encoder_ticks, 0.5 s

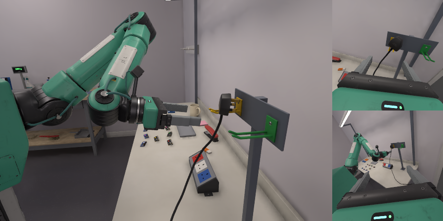R joints 59 21 -7 111 -75 88 -5, 504 -105 1390, -1 98 -20, 99 -2 -14, 110. L joints -25 129 21 140 42 -104 -53, 487 456 1247, 56 80 -22, 81 -58 -2, 88. Torso joints 700. Camera 748 100 1409, -66 68 -32, 73 68 -6
2724,2282,1972,3312,1198,3054,1994,110,1764,3512,2284,3645,2524,861,1443,88,700

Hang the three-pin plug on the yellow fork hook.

2724,2282,1972,3313,1198,3053,1994,110,1749,3522,2335,3648,2629,847,1457,88,700
